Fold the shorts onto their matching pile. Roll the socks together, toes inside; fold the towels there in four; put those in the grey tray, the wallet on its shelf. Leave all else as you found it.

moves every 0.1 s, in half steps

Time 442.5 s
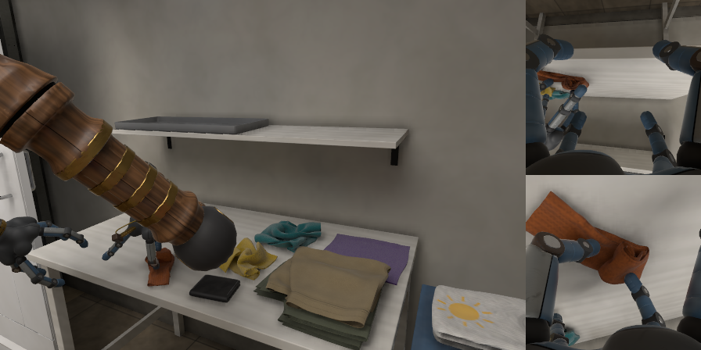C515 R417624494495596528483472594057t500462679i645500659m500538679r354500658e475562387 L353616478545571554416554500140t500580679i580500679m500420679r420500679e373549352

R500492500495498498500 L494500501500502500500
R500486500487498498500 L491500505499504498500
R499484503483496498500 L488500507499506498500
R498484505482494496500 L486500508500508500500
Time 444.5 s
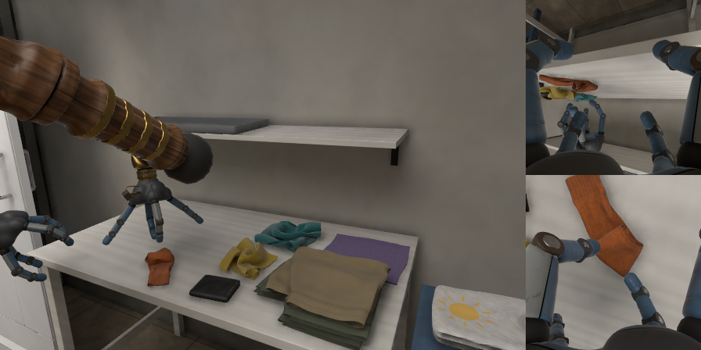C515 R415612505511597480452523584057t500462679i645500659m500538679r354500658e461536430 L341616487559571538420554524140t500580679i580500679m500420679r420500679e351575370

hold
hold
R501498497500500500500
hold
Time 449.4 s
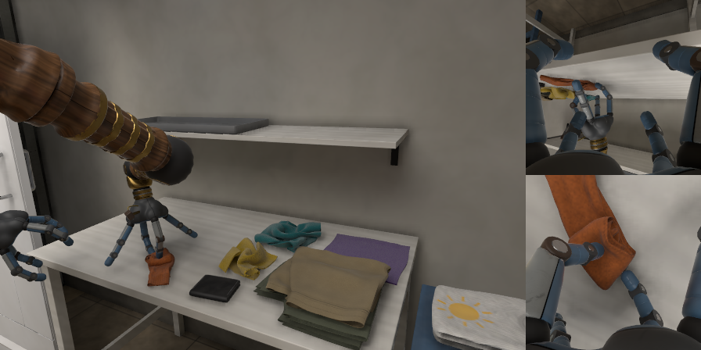C515 R411629509517596479439527575041t500470679i643500660m500530679r355500658e449538435 L341616488560571538420554525140t500580679i580500679m500420679r420500679e350576371

R501502497499500498500t500506499m500495500
R501500497498500496500t500505500m500495500
R501498497495500496500t500504500m500495500
R499498498495500496500t500505500m500495500
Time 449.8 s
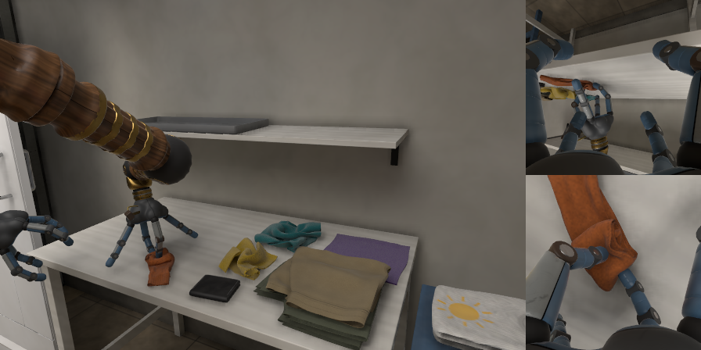C515 R411629509518596478439529574028t500477679i642500661m500525679r355500658e447537436 L341616488560571538420554525140t500580679i580500679m500420679r420500679e350576371

R498500496495500496500t500505500m500495500
R500500496495500496500t500505500m500495500
R501498497494500494500t500505500m500495500
R499500498492500493500t500506500m500494500
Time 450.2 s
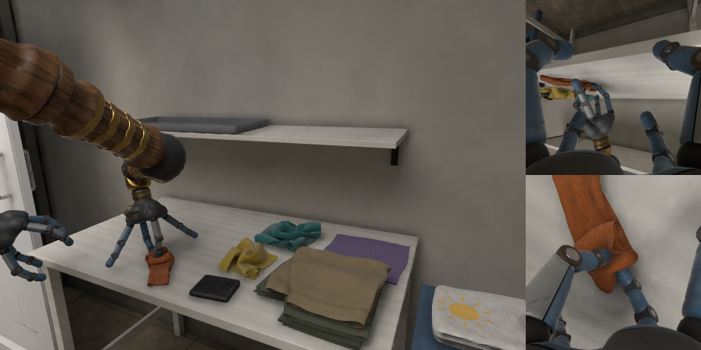C515 R411629509521594474441534573017t500482679i642500661m500519679r355500658e444536439 L341616488560571538420554525140t500580679i580500679m500420679r420500679e350576371

R498500496492500493500t500506500m500494500
R498500496491500491500t500507499m500494499
R499500498492500493500t500507499m500493499
R499500498495500496500t500507499m501493499
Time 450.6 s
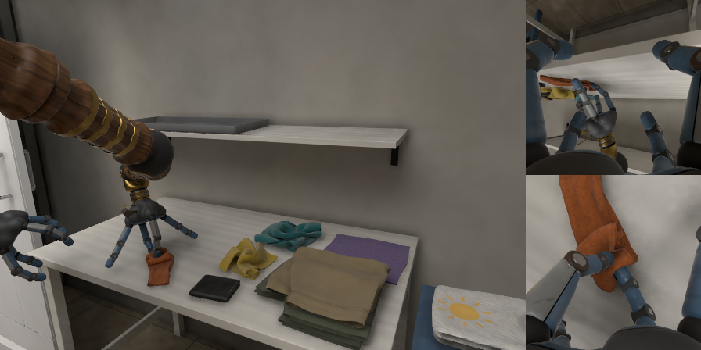C515 R411629508527590467443543570006t500488680i642500661m499514680r355500658e436534442 L341616488560571538420554525140t500580679i580500679m500420679r420500679e350576371

Rt500502499m501492499
Rt500508496m501491496
R501500497500500500500t500514493i500500499m500484491r503500502
Rt500519490i496500503m500478486r507500506
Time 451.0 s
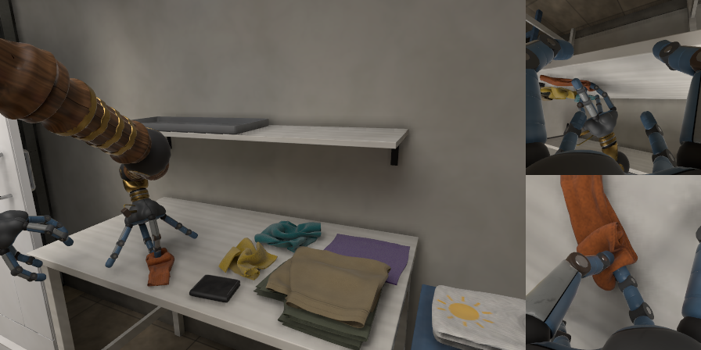C515 R411629508528590466443544570004t500488681i642500662m499512681r356500659e435534443 L341616488560571538420554525140t500580679i580500679m500420679r420500679e350576371

Ri493500505r509500508 L499498498
Ri494500504r507500506
Ri497500502r506500504
Ri499500500r505500503
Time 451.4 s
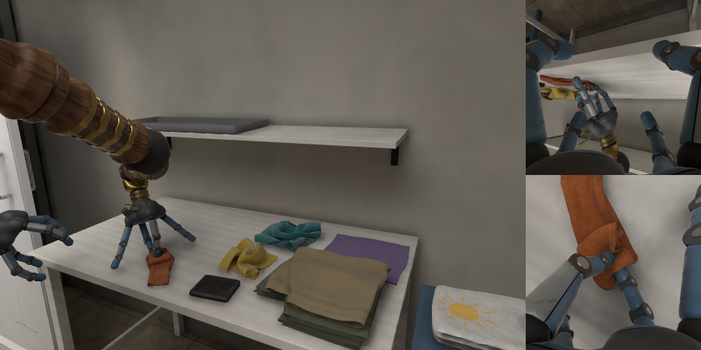C515 R411629509528590466443544570003t500489681i628500672m499512681r367500668e435534443 L341616488560571538420554525140t500580679i580500679m500420679r420500679e350576371

R501500497r503500502
Rr499500499
Ri504500497r497500498
hold
hold
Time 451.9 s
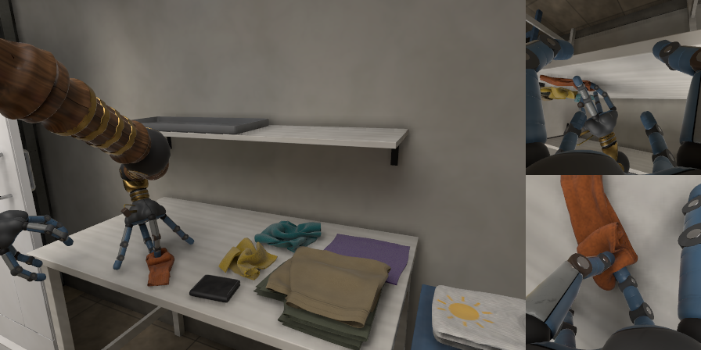C515 R411629509528590466443544570003t500489681i623500675m499512681r375500673e435534443 L341616488560571538420554525140t500580679i580500679m500420679r420500679e350576371

R503496496505500504500
R503490494511502508500
R505486493513504511500
R505482493513504511500
